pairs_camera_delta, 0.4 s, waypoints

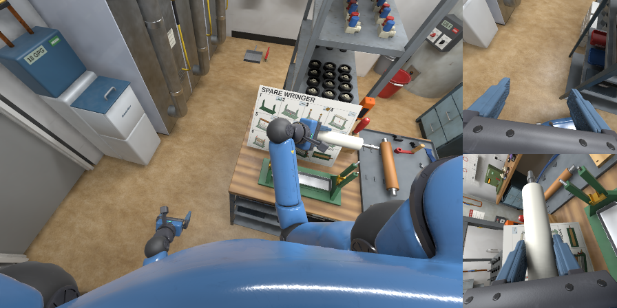R 324 -62 670, 83 2 55, -20 94 27, 44. L -239 264 843, 2 -20 98, 99 14 1, 94. Base. Camera 1682, 0 -51 -86

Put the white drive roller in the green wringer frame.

R: position x=-14 y=+58 z=-12 rotation rx=+0.0 ry=+0.0 rz=-0.1 grip=-10 | L: position x=-1 y=+0 z=+0 rotation rx=+0.0 ry=+0.1 rz=+0.0 | base forward=+0 left=+0 turn_left=+0.0
